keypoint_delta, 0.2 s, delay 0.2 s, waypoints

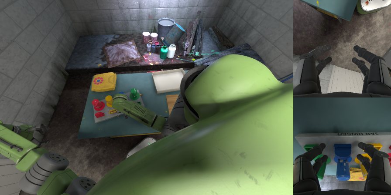R -167 714 310, -10 95 29, -94 0 -34, 83, tips 19 -50 147, 18 49 147, -18 49 147, -18 -49 147. L -627 639 85, 1 100 2, 39 1 -92, 57, tips 19 36 147, 18 -37 147, -18 -37 147, -18 36 147. Base. Head -37 60. Camera 796, 0 87 49, 100 0 0

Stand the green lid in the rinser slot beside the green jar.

R526454555539504446536517432t500500500i500500500m500500500r500500500 L500500500498500504502500495t500501500i500500500m500500500r500501500 B500500500
